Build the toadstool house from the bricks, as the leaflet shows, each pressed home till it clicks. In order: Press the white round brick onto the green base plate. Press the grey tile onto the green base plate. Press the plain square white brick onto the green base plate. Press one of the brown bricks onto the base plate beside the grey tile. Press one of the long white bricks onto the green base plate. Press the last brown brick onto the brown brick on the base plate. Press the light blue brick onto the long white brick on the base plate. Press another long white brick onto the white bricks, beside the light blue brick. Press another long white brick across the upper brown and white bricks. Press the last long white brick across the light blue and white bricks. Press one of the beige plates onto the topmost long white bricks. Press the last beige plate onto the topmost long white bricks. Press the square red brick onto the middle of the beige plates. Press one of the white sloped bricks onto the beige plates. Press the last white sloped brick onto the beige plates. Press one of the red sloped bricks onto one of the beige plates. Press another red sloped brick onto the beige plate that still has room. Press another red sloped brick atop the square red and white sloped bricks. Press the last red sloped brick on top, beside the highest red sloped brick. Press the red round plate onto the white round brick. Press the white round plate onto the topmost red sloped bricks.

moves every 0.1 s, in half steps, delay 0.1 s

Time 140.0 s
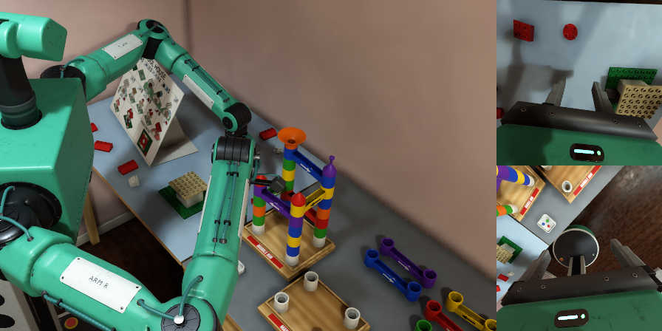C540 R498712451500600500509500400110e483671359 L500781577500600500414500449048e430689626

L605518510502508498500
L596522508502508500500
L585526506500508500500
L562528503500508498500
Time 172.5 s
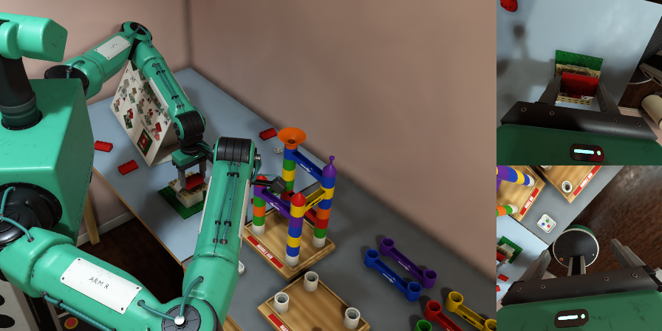C540 R498712451500600500509500400110e483671359 L464775559500600500423500436062e414693632

hold
L500500500
L500506502
L500518500
L498526500
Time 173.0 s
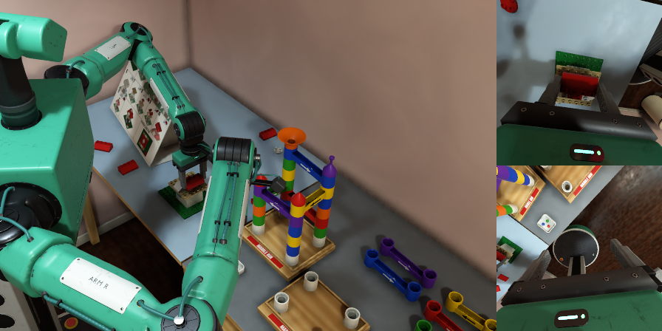C540 R498712451500600500509500400110e483671359 L465776559500600500423500436062e414694632

L496524501
L494516501
L497508503
L498502502
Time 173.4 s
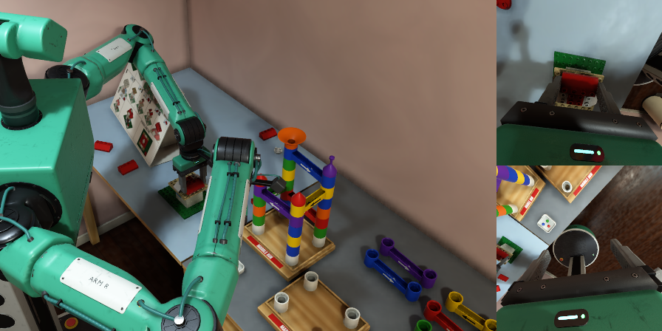C540 R498712451500600500509500400110e483671359 L464781559501600500423500436062e414695631

L498500498500500502500
L495500497
L498500498
L500500500
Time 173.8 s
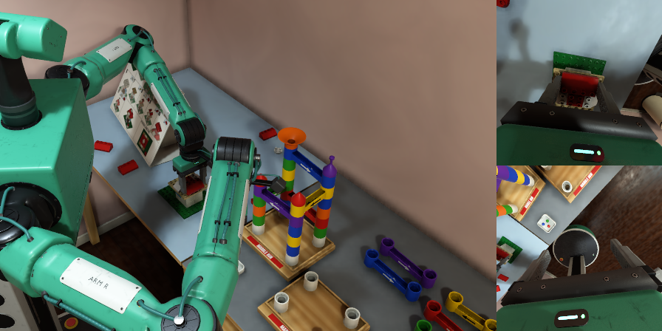C540 R498712451500600500509500400110e483671359 L464782559500600500423500436062e415696631

L500502500
L500506498
L499520496
L500536498
L498538498
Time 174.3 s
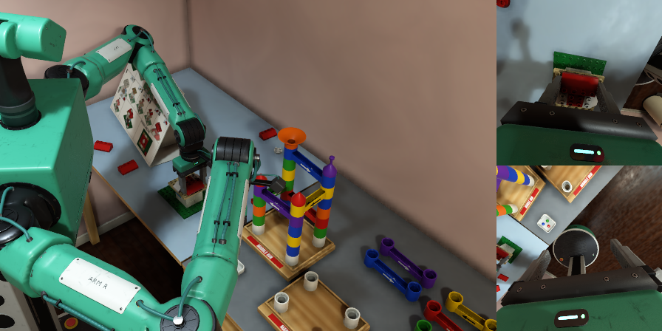C540 R498712450500600500509500400110e483671359 L464782559500600501423500436062e415696631

L498538498
hold
hold
L498516498
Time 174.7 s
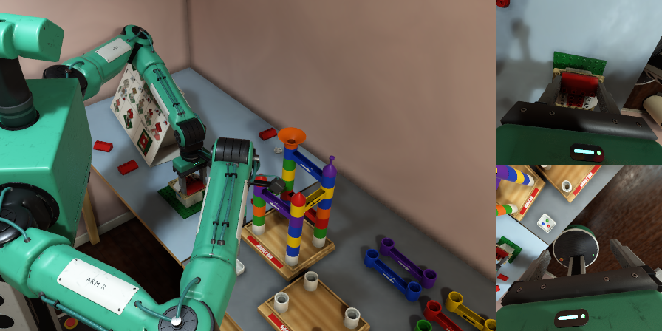C540 R498713450500600500509500400110e483671360 L464782559500600501423501436062e415696631

L498496498
L500490498
hold
L496496501
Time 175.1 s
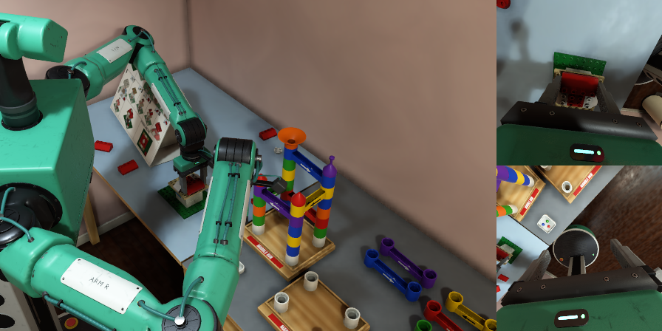C540 R499713451500600500509500400110e483671359 L465781559499600500423500436062e415696631

L497502503
L496504501
L495502497
L498500498
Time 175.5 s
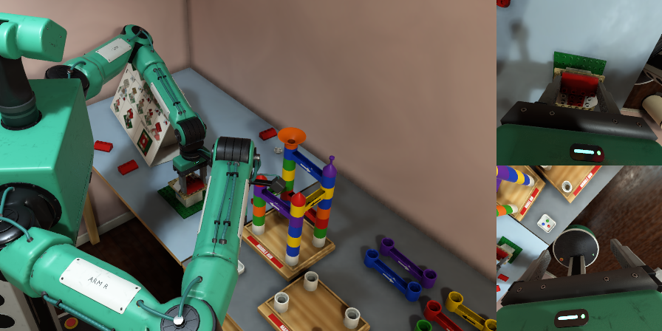C540 R498712450500600500509500400110e483671359 L464781560500600500423500436062e414696631

L500500502
L500500500
L497500497
L497502497
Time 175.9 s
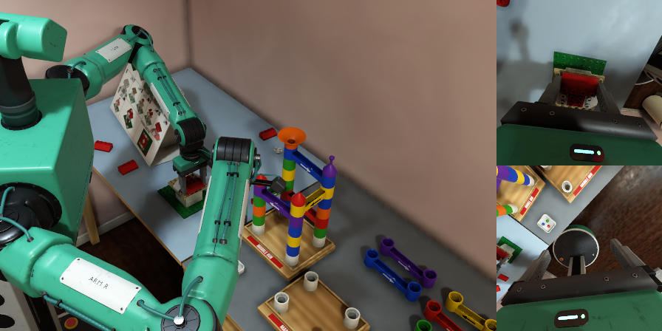C540 R498712450500600500509500400110e483671359 L464782560500600500423500436062e414696631

L500506498
L500524498
L500540498
L500544498e513512495
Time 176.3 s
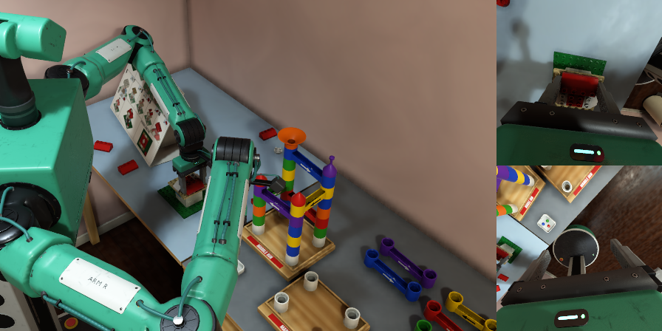C540 R498712450500600500509500400110e483671359 L464782560500600501423500436062e415696631

L498546500
L498544500
hold
L498538500
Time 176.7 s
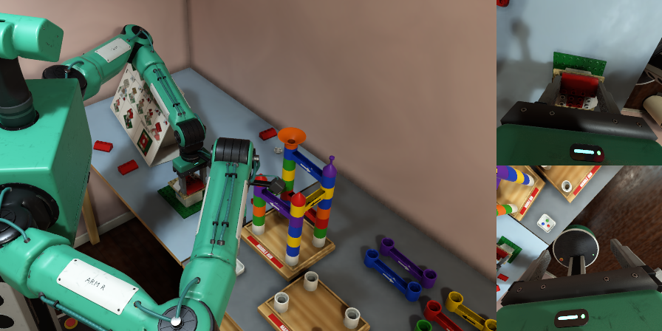C540 R498713450500600500509500400110e483671360 L464782560500600501423501436062e415696631

L498518500
L500496500
L500490498498502500500
L497492497
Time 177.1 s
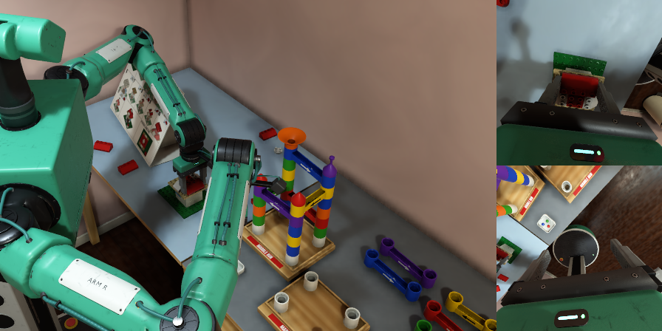C540 R499713450500600500509500400110e483671359 L465782560500600501423500436062e415696631

L493496497
L492500500
L497504503
L501504504
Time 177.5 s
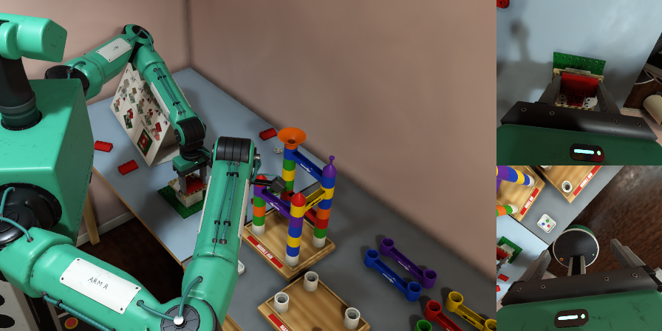C540 R498712450500600500509500400110e483671359 L464781560500600500422500437062e414695631

L500502500
L495500497
L495500497
L500500500
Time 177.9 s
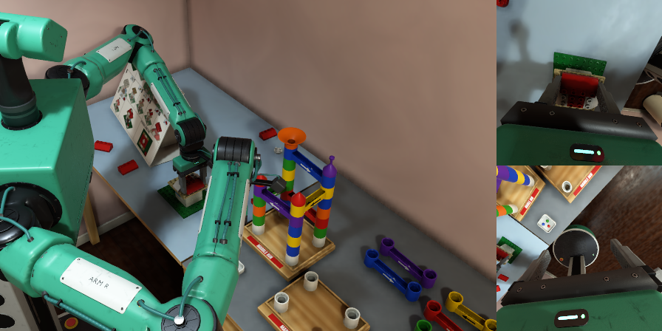C540 R498712451500600500509500400110e483671359 L464782560500600500422500437062e414695631

hold
L500500498
hold
L497498497500500500512
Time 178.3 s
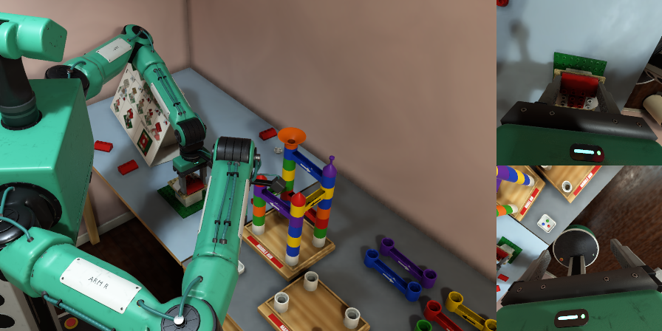C540 R498712451500600500509500400110e483671359 L464782560500600500422500437062e414696631

L497496497
hold
hold
L500496500
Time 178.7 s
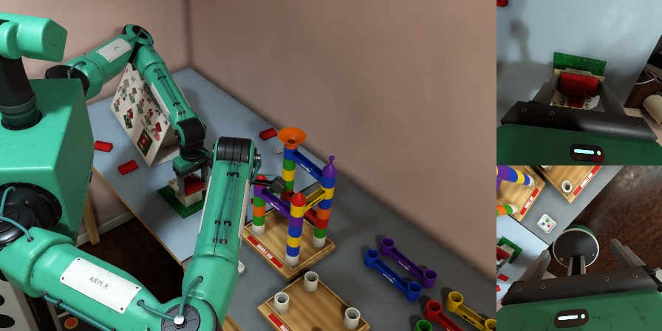C540 R498712451500600500509500400110e483671359 L464782560499600500422500437074e414696631

L498476500
L498458498
L498468498
hold
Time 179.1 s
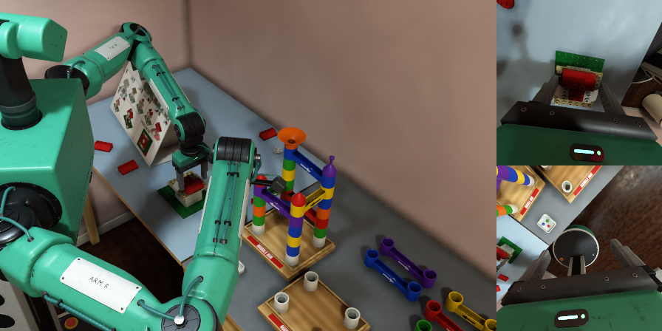C540 R498712451500600500509500400110e483671359 L464777560500600500422500437074e413694632

hold
L500500498500500500468
hold
hold
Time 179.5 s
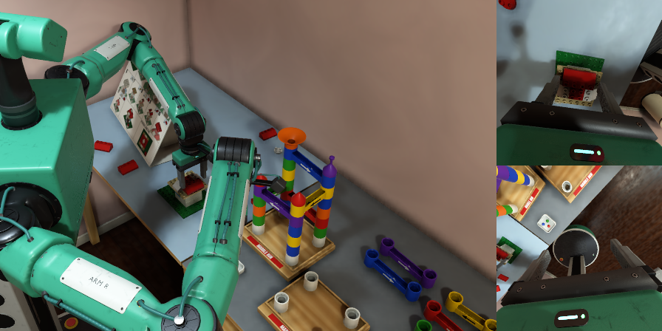C540 R498712451500600500509500400110e483671359 L464776560500600500422500437058e413694632

hold
L498500498
L498506498
L498512498
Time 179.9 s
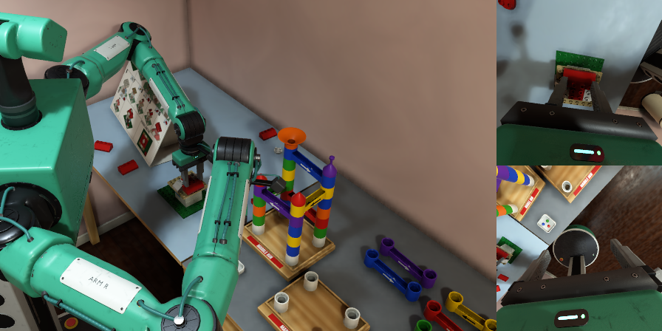C540 R498712451500600500509500400110e483671359 L464777560500600500422500437042e413694632

L498514498
L500512498
L500520498
L500528498
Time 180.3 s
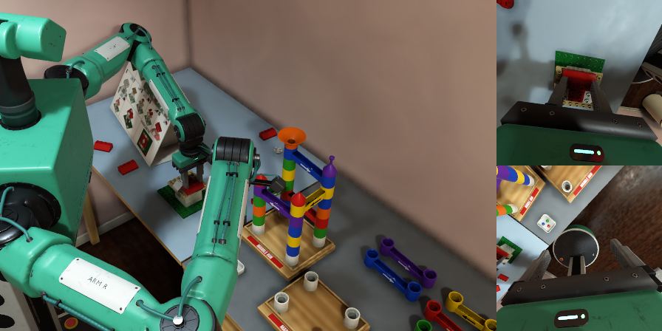C540 R498712450500600500509500400110e483671359 L464778560500600500422500437042e413694632

L500532500
L498538500
L498540500
hold
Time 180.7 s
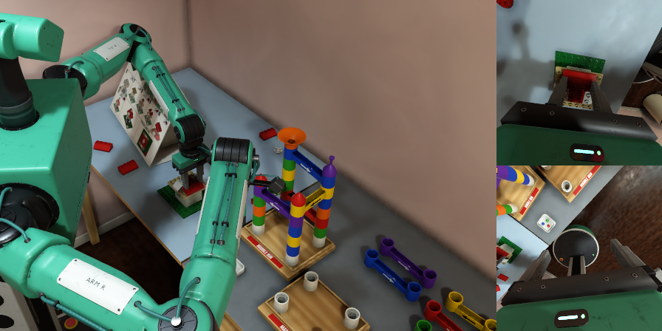C540 R498712450500600500509500400110e483671360 L464779560500600501422500437042e414695632

L498540500498500498500
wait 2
L498518500
L498498500
L500480498e495488503
